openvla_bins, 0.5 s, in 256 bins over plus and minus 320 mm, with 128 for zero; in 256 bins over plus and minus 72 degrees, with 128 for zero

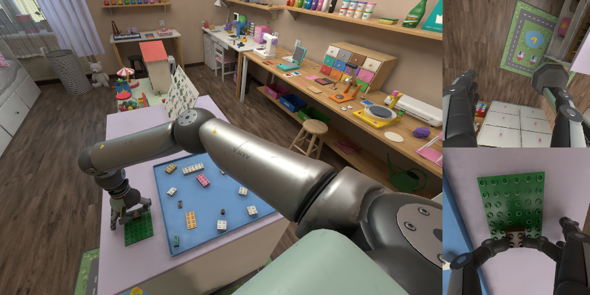R -322 249 683, -1 72 69, -92 26 -28, 17, tips 0 -19 128, 23 79 145, 0 16 130, -23 78 145. L -666 290 194, 0 73 69, 85 -36 38, 126, tips 0 76 145, 23 -74 147, 0 -74 147, -23 -74 147. Base. Head -32 43. Camera 676, 0 -73 -69

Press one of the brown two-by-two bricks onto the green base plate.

128 125 126 128 128 128 39 128 125 129 128 128 128 128 133 130 128 128 128 128 128 128 128 128 128 255 128 128 128 128 128 128 128 128 128 128 128 128 128 128 128 128 128
